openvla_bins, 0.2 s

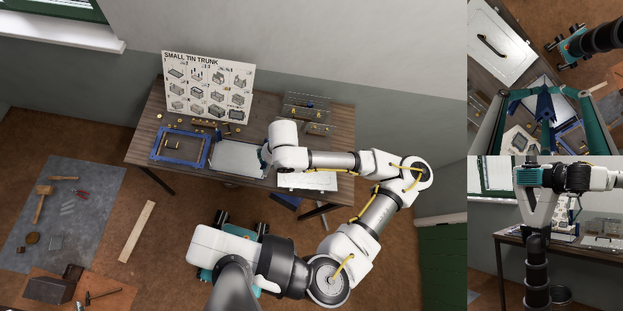R 129 45 913, -3 34 94, -98 17 -9, 14, tips 0 -13 200, 11 7 199, -13 8 199. Base. Camera 1049, 0 -36 -93

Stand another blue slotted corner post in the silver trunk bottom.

128 129 130 128 128 128 0 128 128 128 128 128 128 128 128 128 128 128 128
